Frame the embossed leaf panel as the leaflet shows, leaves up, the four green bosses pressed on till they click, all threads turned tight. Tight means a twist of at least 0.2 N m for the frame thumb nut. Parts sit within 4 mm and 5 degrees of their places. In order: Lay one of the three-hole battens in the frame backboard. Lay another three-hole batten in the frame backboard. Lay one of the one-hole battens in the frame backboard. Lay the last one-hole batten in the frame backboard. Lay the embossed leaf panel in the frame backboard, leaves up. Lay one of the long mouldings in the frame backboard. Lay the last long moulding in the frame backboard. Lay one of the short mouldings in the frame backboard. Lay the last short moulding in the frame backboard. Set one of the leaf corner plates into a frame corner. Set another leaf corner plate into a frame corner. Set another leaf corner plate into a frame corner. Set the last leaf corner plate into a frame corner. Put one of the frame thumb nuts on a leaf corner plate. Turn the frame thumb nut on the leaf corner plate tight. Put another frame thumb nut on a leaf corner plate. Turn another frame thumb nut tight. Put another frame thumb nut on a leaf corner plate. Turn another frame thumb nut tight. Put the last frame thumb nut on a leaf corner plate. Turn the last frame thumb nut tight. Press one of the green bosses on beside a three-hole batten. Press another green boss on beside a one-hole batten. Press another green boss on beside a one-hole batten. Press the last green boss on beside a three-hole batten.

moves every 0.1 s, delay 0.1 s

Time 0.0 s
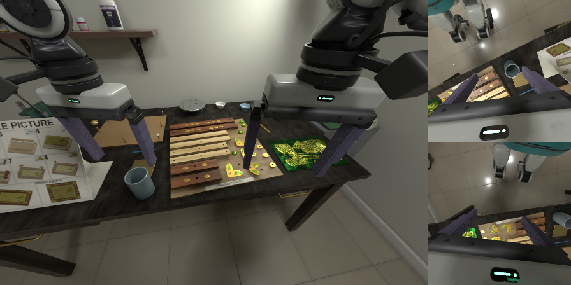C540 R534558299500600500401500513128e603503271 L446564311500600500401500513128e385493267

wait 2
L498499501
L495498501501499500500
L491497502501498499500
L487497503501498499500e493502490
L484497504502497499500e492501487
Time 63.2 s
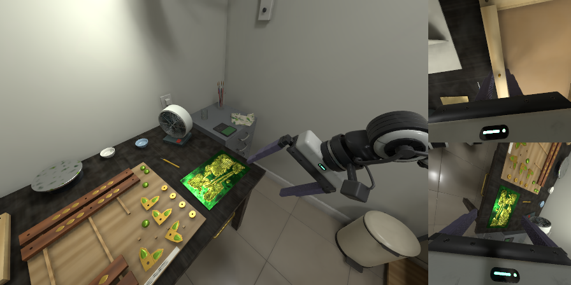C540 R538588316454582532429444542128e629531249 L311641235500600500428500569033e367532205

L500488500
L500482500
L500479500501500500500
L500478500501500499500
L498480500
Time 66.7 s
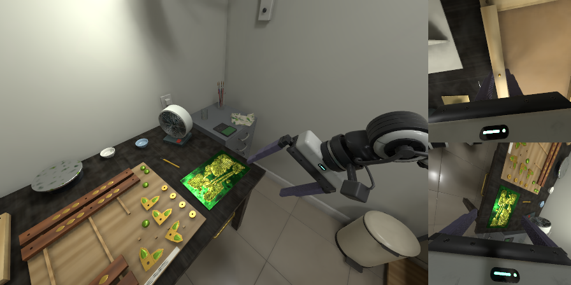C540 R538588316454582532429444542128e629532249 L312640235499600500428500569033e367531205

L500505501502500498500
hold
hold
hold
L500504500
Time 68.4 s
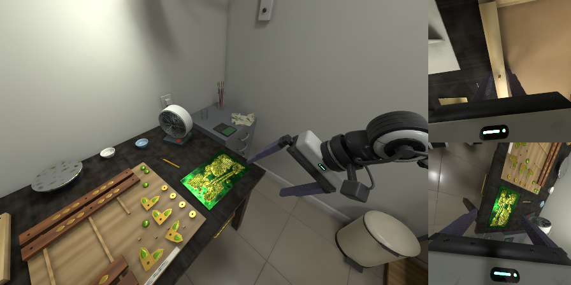C540 R538588316454582532429444542128e629532249 L311644235501600501428500569041e367535206

R496519530491520498500 L514467509500502501540
R496519531490523499500 L528469519499504501540
R497519529489524499500 L540480527498507502540
R497518527489524500500 L549494532498509503532
R496516525489524502500 L552501535499510503500
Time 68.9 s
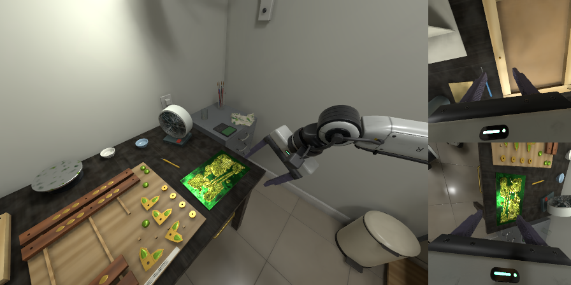C540 R535598331468590531450456575096e618531267 L322629242498600500432499573082e371520201

R496515523490524503500e477501522 L552501535499511503500
R495515523490524504500 L552500535498511504500e497485519
R495514523491524505500 L552501535498512504500e494490523
R495515523491524506500 L552501535499513504500e492499522
R495514523492524507500 L552501535499513505500e489509523
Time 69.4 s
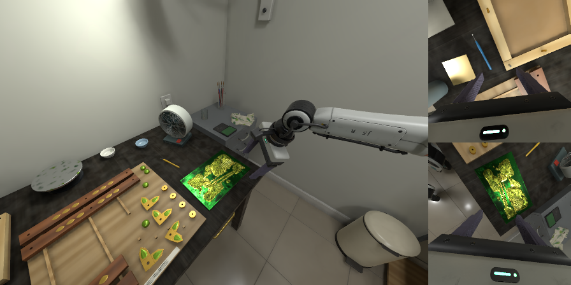C540 R533608346475594523498475597096e603534281 L354629263488599497452497588096e369511211

R494513523493523508500 L551500535499513505500e487517529
R494514524494523509500 L550501535499514505500e486523535
R493515524494524510500 L550501535500514505500e487530541
R493514526495524510500 L551500536500514506500e488538547
R493515527496524510500 L551500536500515506500
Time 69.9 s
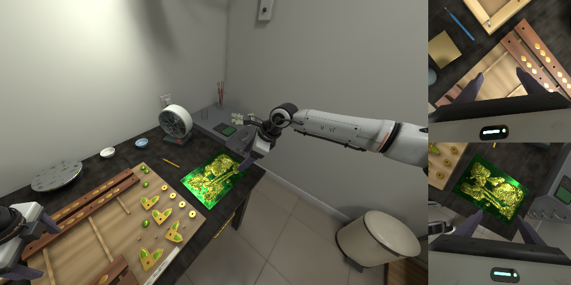C540 R529616359470593522545494589096e594541286 L383629283477597501477494597096e362526232

R493516529498524510500 L551501536501515506500
R493517532499524511500 L551500536501514506500
R492517534500523511500 L551500537502514506500
R492518533501518509500 L551500537502515506500
R493516530501513506500 L552500536502514505500e536538557
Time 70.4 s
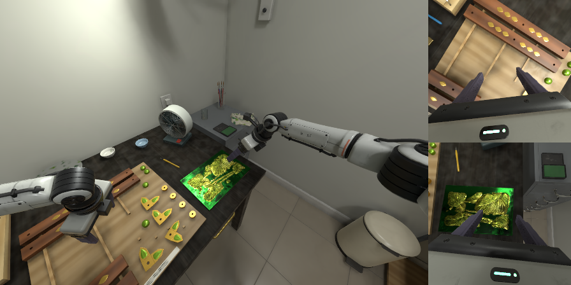C540 R526624374464588531577509563096e586549289 L408629301468594509503491600096e366548259

R497509518501507503500 L552500537502514505500e542530554
R499502506 L552500537503514505500e546524549
L553500536503513505500e548519543
L553500536503512504500e550506541
R500500500 L553500536503512503500e550494538
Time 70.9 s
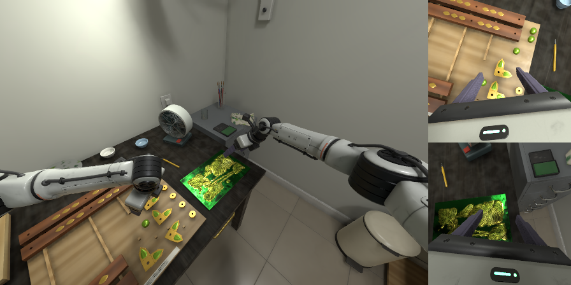C540 R524628383463585537584513553096e578553291 L440629324462589523532489594096e396564293

L553499537503511503500e550489534
L552499536503510502500e550493526
L549500534503509502500e547498518
L541501528503507501500e539499512
L531501521502504500500
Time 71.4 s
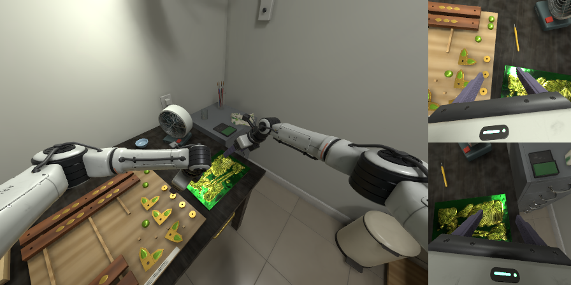C540 R524628383463585537584513553096e578553291 L466628342461586534548488587096e419562305

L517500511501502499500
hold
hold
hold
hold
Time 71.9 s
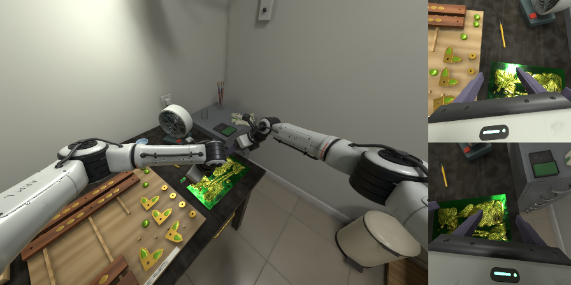C540 R524628383463585537583513553096e578553291 L475628347462585537552486585096e427561307

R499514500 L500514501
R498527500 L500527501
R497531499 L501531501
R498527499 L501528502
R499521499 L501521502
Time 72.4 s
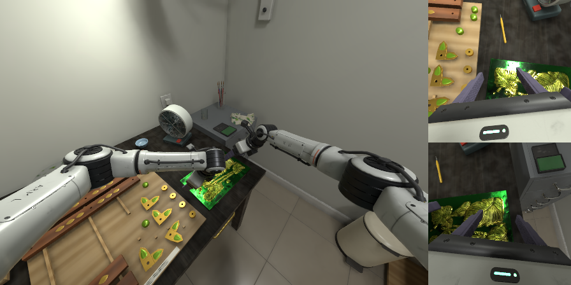C540 R523639382463585536583513554096e573560290 L475639348462585536552487585096e429567305

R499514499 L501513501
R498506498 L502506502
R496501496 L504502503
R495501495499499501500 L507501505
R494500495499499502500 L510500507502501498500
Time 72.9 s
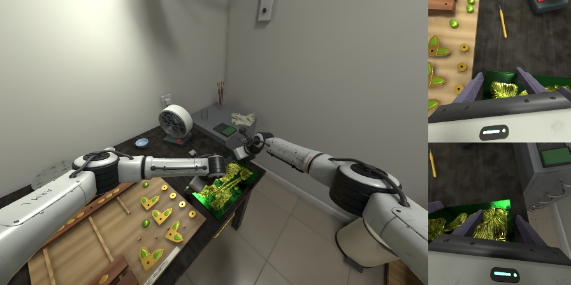C540 R522644381463585537583513554096e572562290 L476644349462585536552488585097e432568305

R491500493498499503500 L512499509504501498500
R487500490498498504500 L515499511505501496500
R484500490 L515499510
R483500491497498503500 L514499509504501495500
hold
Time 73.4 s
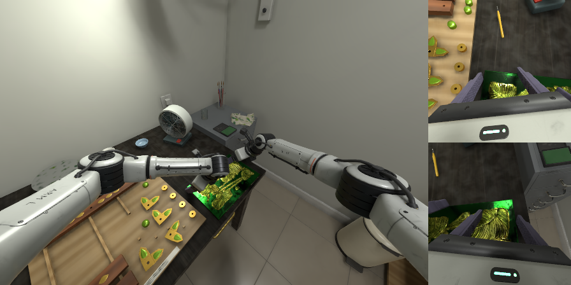C540 R522644380462585537583513554100e574562290 L477644350460584537553488584100e434568305

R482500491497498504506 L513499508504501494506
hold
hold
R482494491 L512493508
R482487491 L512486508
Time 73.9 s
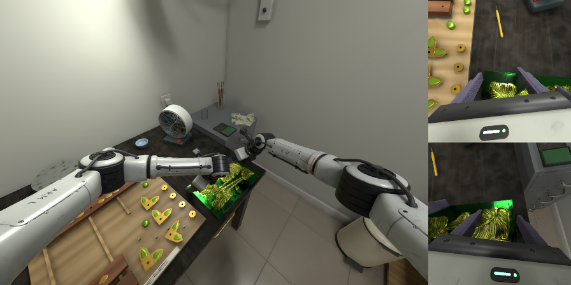C540 R523643380463585537583513554100e575561290 L477644350461584536554489584100e433568305

R482479490 L512474507
R482471489 L512465507
R485462489497501504500 L513457511504503496500
R489456488497505504500 L514451515503507496500
R495455487496510505500 L517451520503512495500e492472507
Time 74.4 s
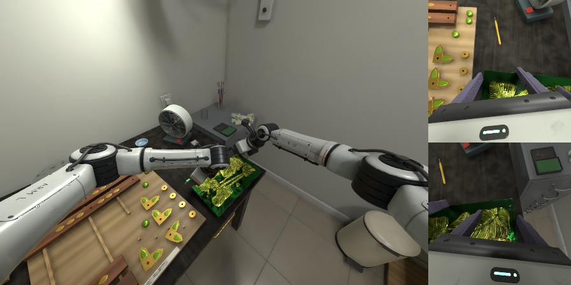C540 R524628380465585540585512551100e584550290 L478629352463584539556487581100e430560307

R500457486496514505500 L519454525502516495500e492471506
R501461486497515505500 L522457527502518495500
R500464487498516505500 L523460527502518495500
R499465487498516506500 L525463526502518495500
R498465487498516506500 L525464525502519495500
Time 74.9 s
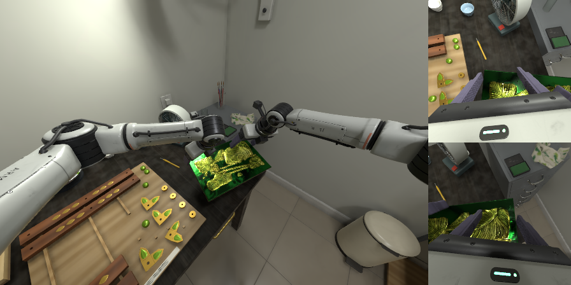C540 R534607377478585548597512522100e595535286 L482608364476585548578487561100e425547310

R496466487499516505500 L527464523502519495500
R496466489499516505500 L529464523502519495500
R495464489499516506500 L531464522501519495500
R495462490500516506500e499477496 L533462521500519494500
R495459492501516505500e496475496 L535460519500519494500
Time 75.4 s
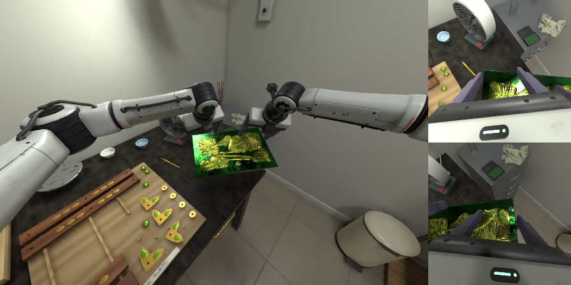C540 R542592373494585552599513491100e598525283 L488592376492585553593488534100e424540310

R495458493501514505500e494477497 L537459517500519495500
R494461497501510505500 L535462512500514495500
R493467500501506505500 L532468506500509495500
R489479501 L526480500500505495500
hold
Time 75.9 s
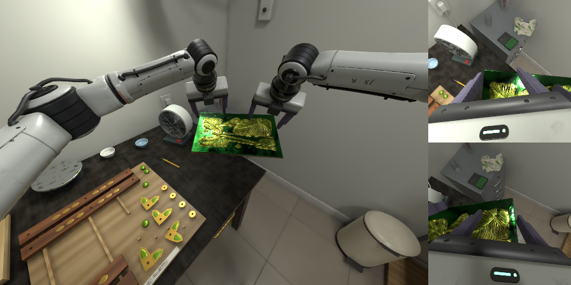C540 R549573370508585552593513465100e596514281 L497573387507585552599487509100e431531311

R482495502
L517498494
hold
B498500504
B495500512
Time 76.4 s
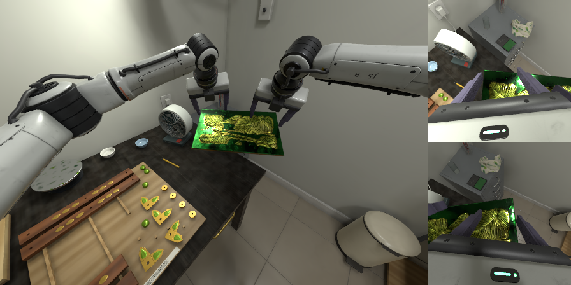C540 R549572370508585552593513464100e595513281 L497571387507584553599487508100e431531310

B491500520
L516497492 B487500528
B483499536
R482495501 B479499544
R482495501 L516498492 B476499550
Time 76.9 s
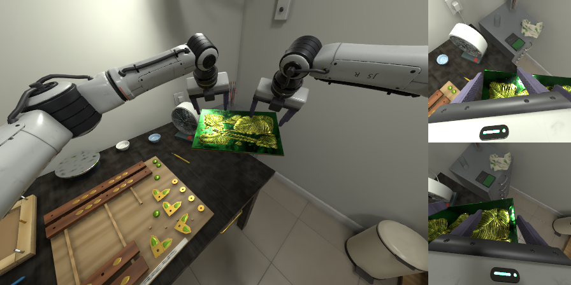C540 R549572370508585552593513464100e594513282 L497571387507584553599487508100e429531308

R481495501 B474499556
L516498493 B472498562
B470498567
L517497492 B467498572
R482495501 B466498575
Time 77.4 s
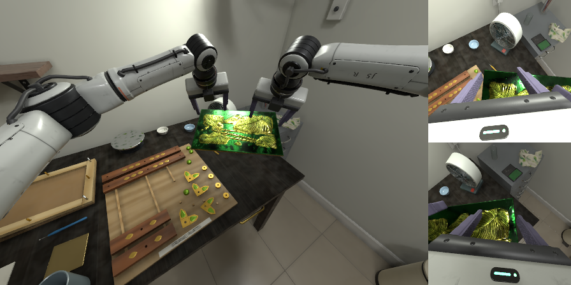C540 R549572370508585552593513464100e595513281 L497571387508584553599486508100e431531311

B465497577
B464497579
B463497580
B463497580
B464498580
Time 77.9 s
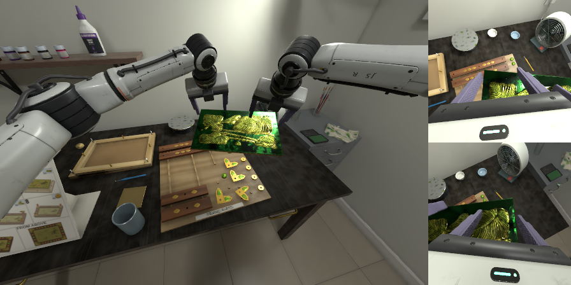C540 R548572370508585551593513464100e593513282 L497571387508584553599486508100e427531306

B465498578
B465498575
B467498572
B469498568
B471498563
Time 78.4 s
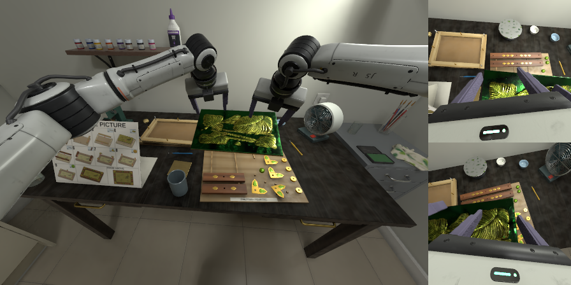C540 R548571370508585552593513464100e593513282 L497571387508584553599486508100e428531308

B474498557
B477499550
R484496502 L519498493 B480499544
R484496502 B483499537
B486500529
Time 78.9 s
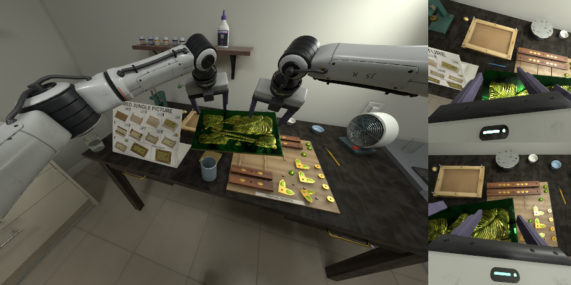C540 R549572370508585552593513464100e594513282 L497571387508584553599486508100e430531309

L519498493 B490500521
R484496502 B494500513
R485496502 L519499493 B498500506
L519499493
hold
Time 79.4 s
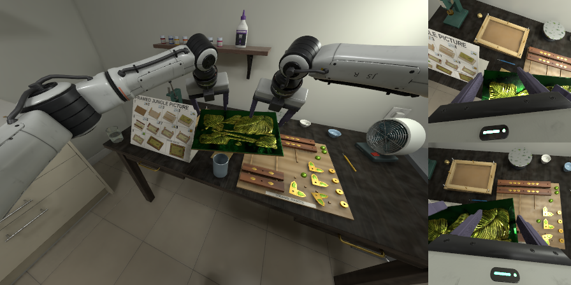C540 R549572370508585552593513464100e596513281 L497571387508584553599486508100e431531311

hold
hold
hold
B501500501
B502500503
B503500504
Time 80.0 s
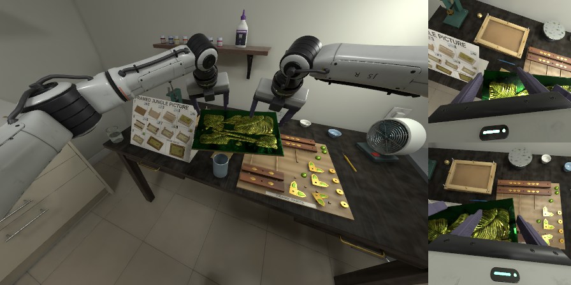C540 R549572370508585552593513464100e596513282 L497571387508584553599486508100e431531311

B504500506
B506500508
B507500510
B508500511
B509500512
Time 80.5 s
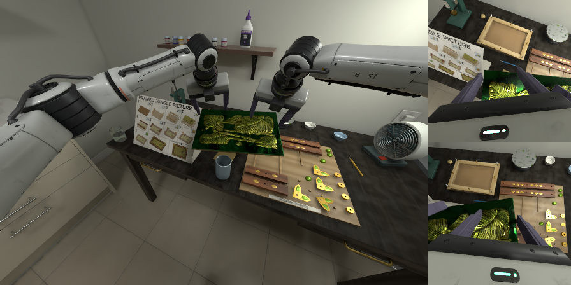C540 R549572370508585552593513464100e596513282 L497571387508584553599486508100e431531311

B509500512
B509500513
B510500514
B510500514
B510500514
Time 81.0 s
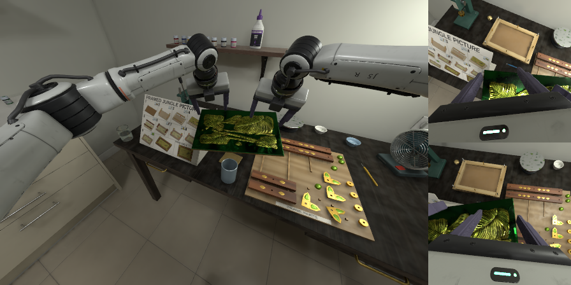C540 R549572370508585552593513464100e596513281 L497571387508584553599486508100e431531311

B510500514
B510500513
B509501512
B508501511
B507500510
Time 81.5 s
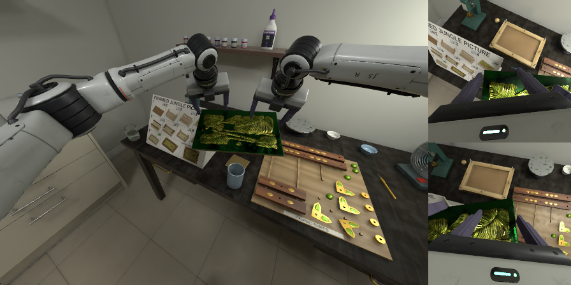C540 R549572370508585552593513464100e596513281 L497571387508584553599486508100e431531311

B506500509
B505500507
B504500505
B503500504
hold
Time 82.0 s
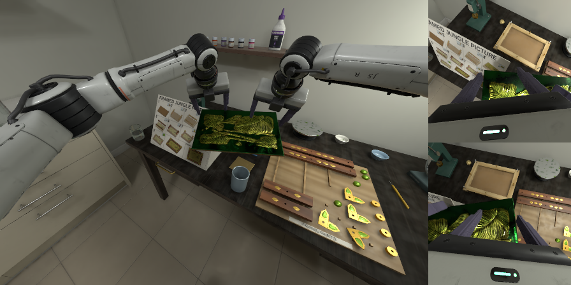C540 R549572370508585552593513464100e596513281 L497571387508584553599486508100e431531311

hold
B501500502
B503500504
B505500506
B506500507
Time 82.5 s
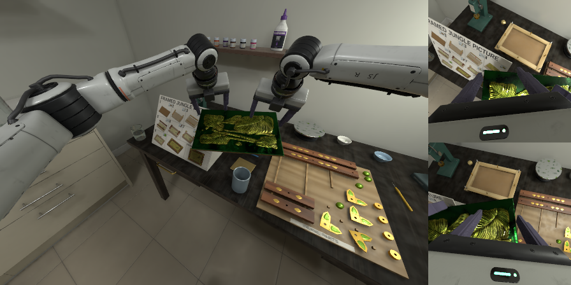C540 R549572370508585552593513464100e596513282 L497571387508584553599486508100e431531311

B506500509
B507500510
B508500511
B509500512
B510500514
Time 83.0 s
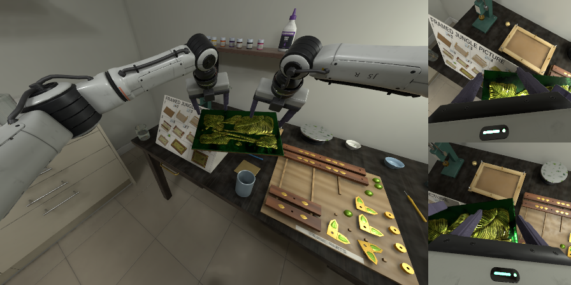C540 R549572370508585552593513464100e596513281 L497571387508584553599486508100e431531311

B510500514
B510500514
B510500514
B510500514
B510500513
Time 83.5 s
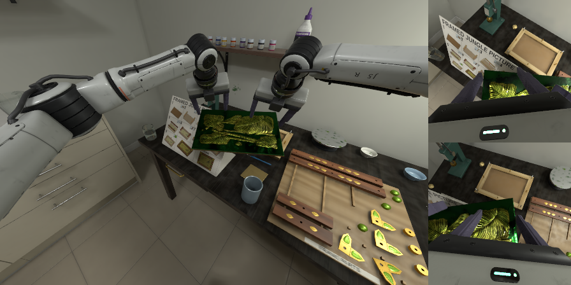C540 R549572370508585552593513464100e596513281 L497571387508584553599486508100e431531311

B509500512
B508500511
B507500510
B506500509
B505500507
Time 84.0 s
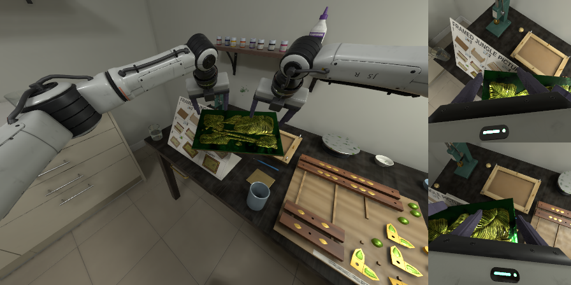C540 R549572370508585552593513464100e596513282 L497571387508584553599486508100e431531311

B504500505
B503500503
hold
B500500501
B501500503
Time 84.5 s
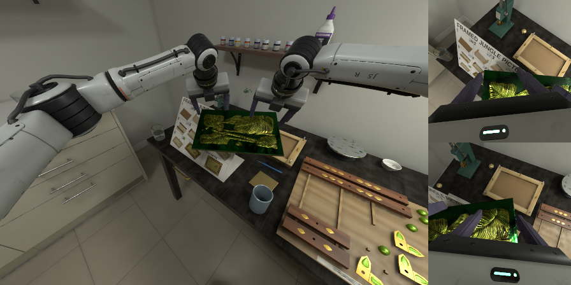C540 R549572370508585552593513464100e596513281 L497571387508584553599486508100e431531311

B503500504
B505500506
B506500508
B506500509
B507500510
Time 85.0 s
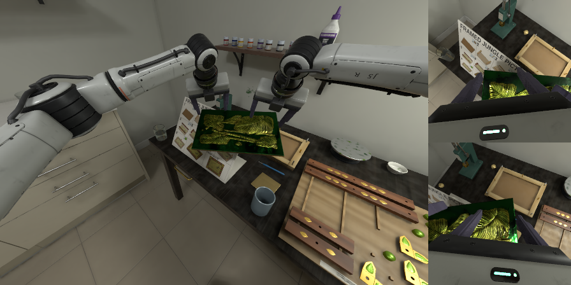C540 R549572370508585552593513464100e596513281 L497571387508584553599486508100e431531311

B509500511
B510501513
B510501513
L517498493 B509500514
B509500514
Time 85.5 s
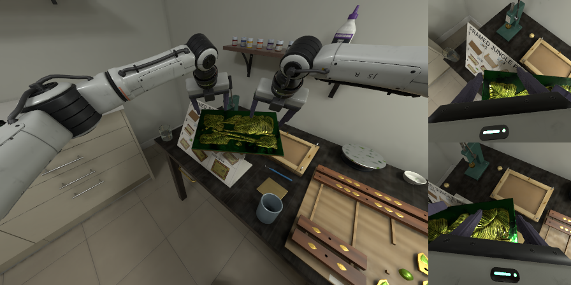C540 R549572370508585552593513464100e596513282 L498571387508584553599486508100e431531311

B510500514
B510500513
B510500513
B509500512
B508500511
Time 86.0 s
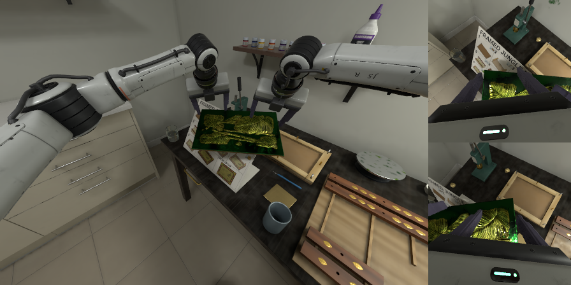C540 R549572370508585552593513464100e595513282 L498571387508584553599486508100e431531311

B507500510
B506500509
B505500507
B504500505
B503500504
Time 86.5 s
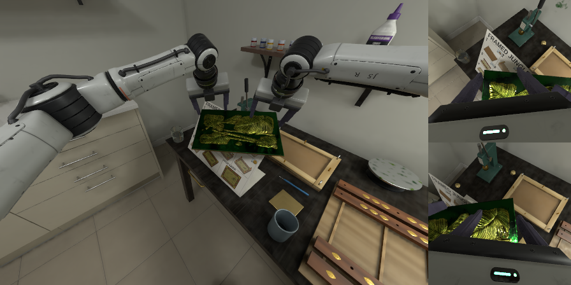C540 R549572370508585552593513464100e596513281 L498571387508584553599486508100e431531311

hold
hold
B501500502
B503500504
B505500506
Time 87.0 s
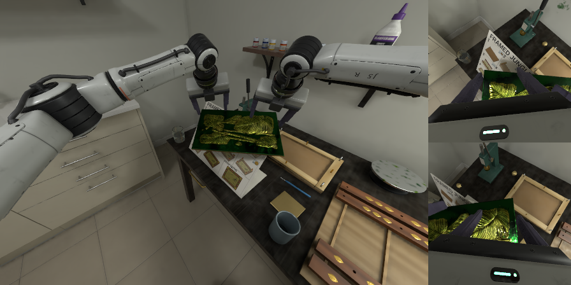C540 R549572370508585552593513464100e596513282 L498571387508584553599486508100e431531311

B506500508
B506500509
B507500510
B509500511
B509500513
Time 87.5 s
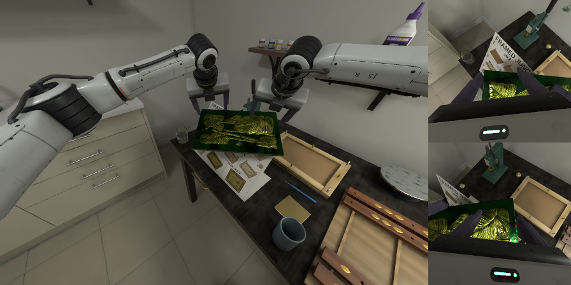C540 R549572370508585552593513464100e596513282 L498571387508584553599486508100e431531311

B510500514
B510500514
B510500513
B510501514
B510501514
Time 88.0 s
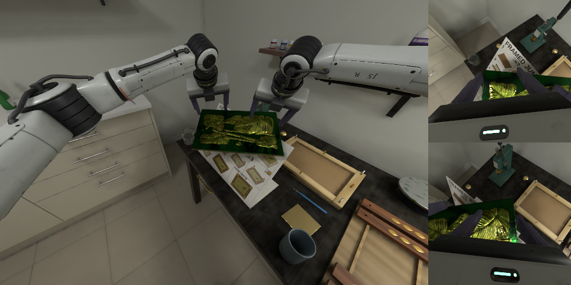C540 R549572370508585552593513464100e596513281 L498571387508584553599486508100e431531311

B509500513
B509500512
B508500511
B507500510
B506500509
